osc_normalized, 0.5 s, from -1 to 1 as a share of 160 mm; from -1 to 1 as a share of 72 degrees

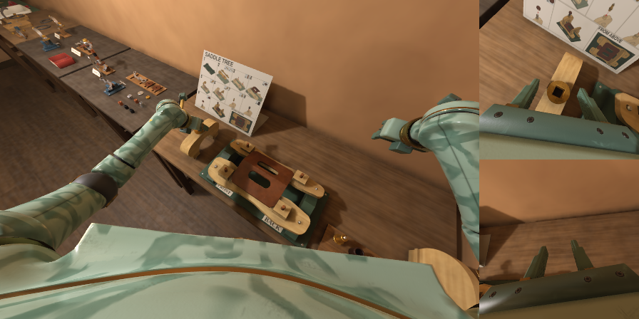R 464 -404 274, 57 -24 -79, -38 -92 0, 45. L 593 252 128, 57 -10 -82, -19 -98 -1, 75. Base. Camera 96 8 651, 54 6 -84, 11 -99 0

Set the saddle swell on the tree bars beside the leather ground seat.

[0.000, 0.000, 0.000, 0.000, 0.000, 0.000, 0.17, -0.005, -0.002, -0.048, 0.000, 0.000, 0.000, -0.36, 0.000, 0.000, 0.000]
